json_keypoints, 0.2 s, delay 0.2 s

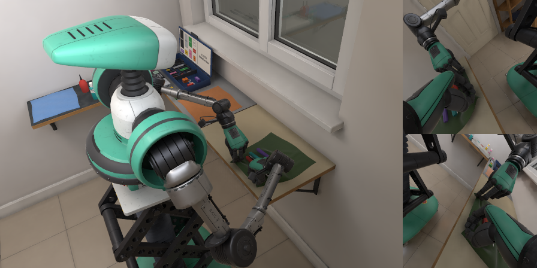R 369 -109 13, 1 1 -100, -3 100 1, 0, tips 16 44 120, 22 58 123, 6 59 122, -10 40 60, -21 40 55. L 354 29 33, 1 0 -100, 0 100 0, 0, tips 16 -44 122, 23 -56 125, 6 -55 124, -10 -43 56, -22 -42 51. Base. Camera -101 -771 956, 29 71 -65, 88 -45 -10
{"right": {"points": [367.7, -110.4, 132.7, 368.9, -119.3, 12.6, 368.2, -99.3, 12.8], "thumb": [16.4, 43.6, 120.2], "index": [22.5, 57.8, 123.1], "middle": [6.2, 59.0, 122.4], "ring": [-9.7, 39.9, 60.3], "little": [-20.9, 39.5, 54.7]}, "left": {"points": [352.7, 29.0, 152.6, 353.5, 38.7, 32.6, 353.6, 18.7, 32.7], "thumb": [15.9, -44.0, 121.9], "index": [23.2, -55.8, 124.8], "middle": [5.9, -54.7, 123.7], "ring": [-10.0, -42.6, 56.1], "little": [-21.9, -41.8, 51.2]}, "base": [0.0, 0.0, 0.000]}

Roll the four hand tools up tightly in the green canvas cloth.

{"right": {"points": [367.9, -105.3, 131.4, 368.9, -114.4, 11.3, 368.3, -94.0, 11.5], "thumb": [16.4, 49.6, 118.6], "index": [22.5, 54.7, 122.7], "middle": [6.3, 54.3, 121.7], "ring": [-9.7, 40.4, 57.7], "little": [-21.0, 40.6, 52.0]}, "left": {"points": [352.9, 29.1, 152.5, 353.7, 38.8, 32.5, 353.8, 18.8, 32.6], "thumb": [17.3, -53.4, 117.9], "index": [21.9, -49.2, 122.5], "middle": [5.4, -50.6, 121.1], "ring": [-10.1, -42.8, 56.0], "little": [-21.5, -41.8, 51.1]}, "base": [0.0, 0.1, 0.000]}
